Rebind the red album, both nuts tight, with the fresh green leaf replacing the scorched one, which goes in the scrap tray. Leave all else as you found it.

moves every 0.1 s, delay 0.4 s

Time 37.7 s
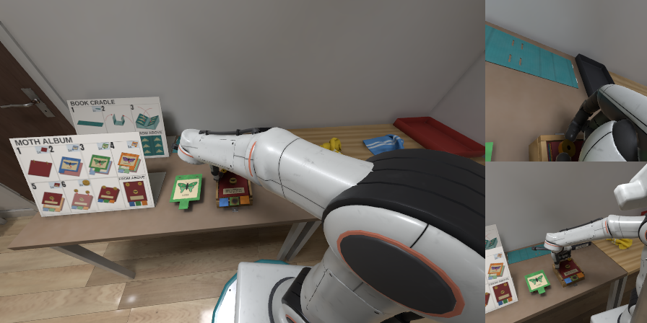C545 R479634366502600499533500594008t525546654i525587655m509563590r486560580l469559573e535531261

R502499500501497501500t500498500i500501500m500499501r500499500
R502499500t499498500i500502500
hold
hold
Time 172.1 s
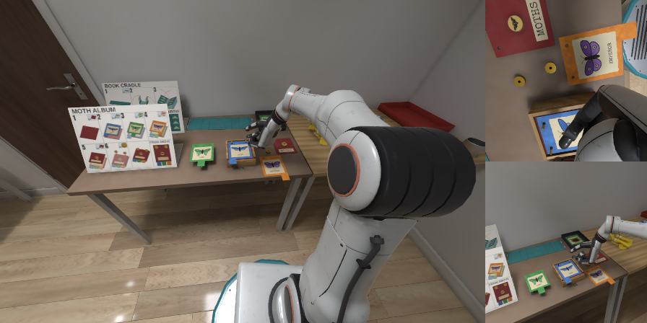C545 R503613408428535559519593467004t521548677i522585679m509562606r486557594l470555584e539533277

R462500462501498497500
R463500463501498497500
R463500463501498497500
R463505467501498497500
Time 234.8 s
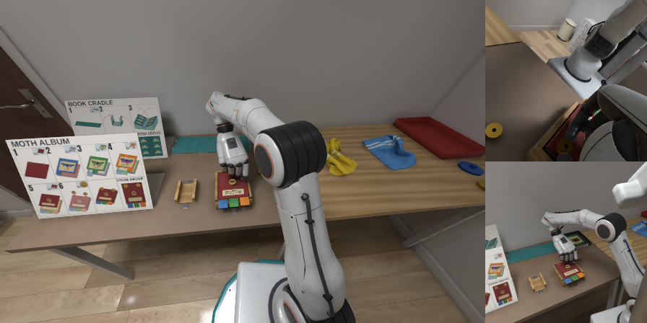C545 R495633366502600500517500401008t523546654i525587656m509564589r485560580l469559572e521547304

R500500497500447500500i500502500
R501500497500445499500t500498500
R502499498501446498500t500499500
R502498498501445498500t500499500m500499506r500500504l501498503
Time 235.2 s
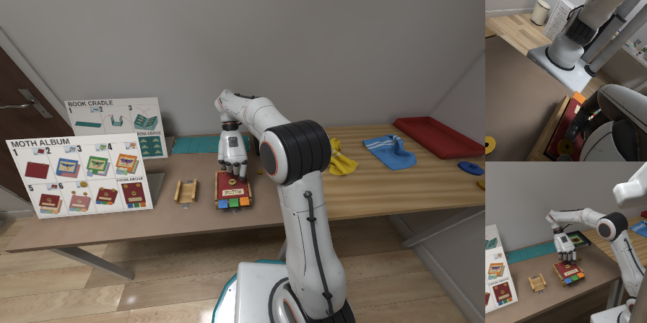C545 R495633366500600500531500405010t523544655i525589656m509563590r486559581l468559573e519546302

R502498498501444499500m500500508r500499505
R502498498501445499500t501504500i500496500m500499514r500499512l501497511
R503498499501445499500t501503500i500498500m500500509l501498509
R502498499501452499500t501505498i500496498m500500503r500500504l501499504
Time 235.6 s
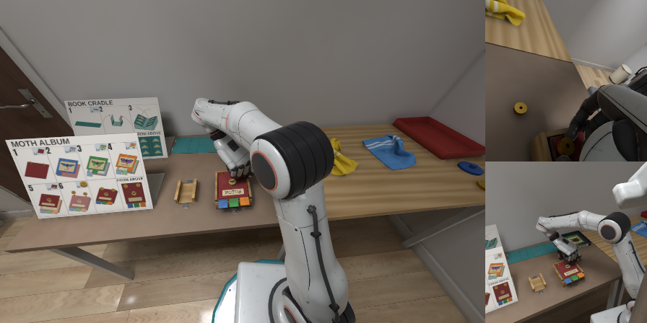C545 R496634366499600500591501458013t523543654i525591656m509563591r486559581l468559573e518539289

R502498499501472500500t501508497i501493497m500500495r500500496l501501496
R501498499501498500500t501509496i502492496r500500496l501501496
R500499500501526500500t501509497i502491496m500500495r500500496l501501496
R499499500501546500500m500500496r500501496l501501497
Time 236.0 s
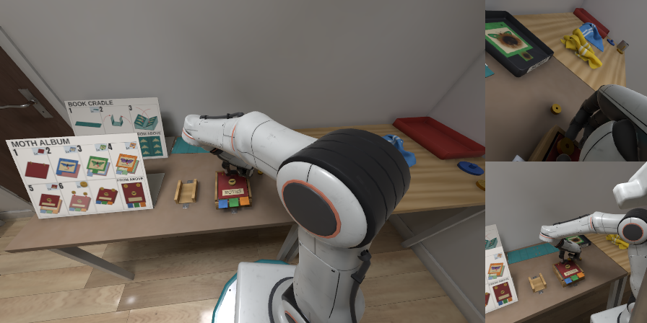C545 R497634366500600499592500539009t524545655i525589657m509562604r486557593l470556584e529532270

R499500500500554500500m500500496l500501497
R499501500500556501500i501491497m500500496r500501496l500501497
R500501500499556501500t502509497m500500496r499501496l500501497
R500500501499555501500m500500496r499501496l500501497
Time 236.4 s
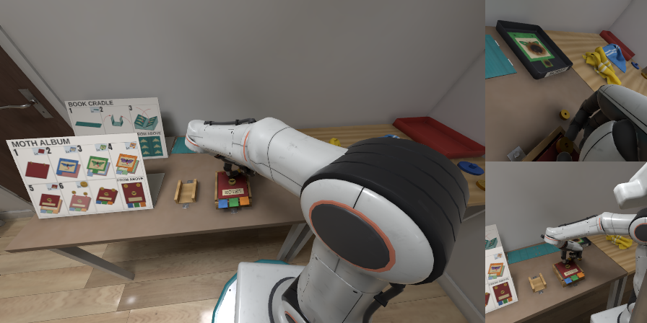C545 R497633365500600500596500528006t524547654i526588656m509562598r486557587l470557579e524534276

R500501501499556501500t501508497i501494497m500501497l500501497
R501501501499555502500t501507497i501495497m500502498r500502498l500501498
R502500501499554502500t501506498i501496498m500502498
R502499501499548502500t501504499i500497499m500501499r500501499
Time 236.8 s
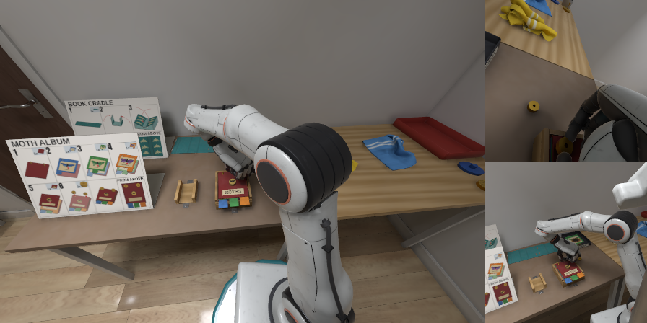C545 R496633365500600501585500448006t524546654i525587656m509562593r486559582l470558575e517542295

R502499500500529502500t501502500i500499500m500499500r500499500
R502499500500511502500t501500500i500501500m500499501r500499501l500500501
Rt501499500i500501500m500499501
Rt501499500i500502500
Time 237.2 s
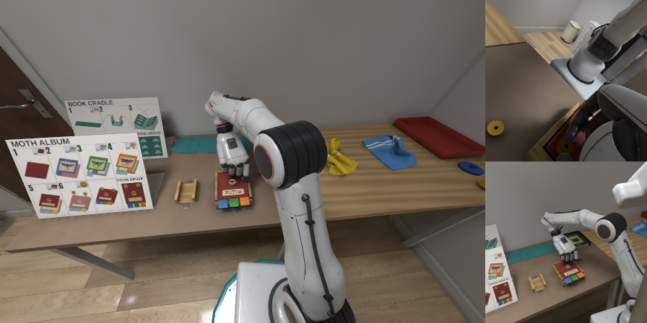C545 R495633366501600500521500402008t523546654i525587656m509564589r486560580l469560572e521547304

R501499499t501498500i500502500
Rt500498500
R501499499500496500500
R501499498501476500500i500501500m500499505r500499503l500499502
